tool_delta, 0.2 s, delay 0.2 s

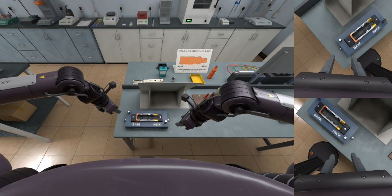R 179 488 213, -22 95 21, 70 1 71, 46. L -178 490 288, 22 95 22, 71 0 -70, 46. Base. Head 0 53. Camera 720, 0 80 60, 100 0 0

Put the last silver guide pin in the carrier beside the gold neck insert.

R499500494500499500500 L499500494500499500500 B500500500 E500500
